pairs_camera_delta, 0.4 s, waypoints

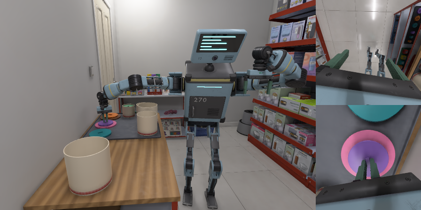R -421 127 1377, 1 96 28, -92 11 -37, 12. L 549 -73 954, 1 97 26, -99 -3 13, 110. Base. Camera 516, -1 -97 -26

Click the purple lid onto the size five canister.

R: position x=+1 y=-11 z=-2 rotation rx=+0.0 ry=+0.5 rz=+0.1 grip=-12 | L: position x=+0 y=+0 z=+0 | base forward=+0 left=+0 turn_left=+0.0
